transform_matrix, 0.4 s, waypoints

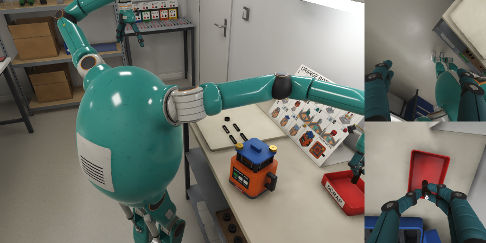R 273 -737 137, 3 -2 -100, 85 -53 4, 8, tips 0 -14 145, 12 12 147, -12 10 147. L 300 300 391, 0 0 -100, 0 -100 0, 126, tips 0 75 145, 12 -74 147, -12 -74 147. Base. Camera -577 -667 772, 66 51 -55, 59 -81 -3
right matrix: 0.530 0.848 0.030 0.273 0.848 -0.529 -0.025 -0.737 -0.005 0.039 -0.999 0.137; gripper: 0.008; thumb: 0.000 -0.014 0.145; index: 0.012 0.012 0.147; middle: -0.012 0.010 0.147
left matrix: 1.000 0.000 -0.001 0.300 0.000 -1.000 -0.001 0.300 -0.001 0.001 -1.000 0.391; gripper: 0.126; thumb: 0.000 0.075 0.145; index: 0.012 -0.074 0.147; middle: -0.012 -0.074 0.147
base: 0.000 0.000 0.000

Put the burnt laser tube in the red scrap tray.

right matrix: 0.530 0.848 0.030 0.277 0.848 -0.529 -0.024 -0.730 -0.005 0.038 -0.999 0.093; gripper: 0.000; thumb: 0.000 -0.006 0.142; index: 0.012 0.004 0.144; middle: -0.012 0.005 0.144
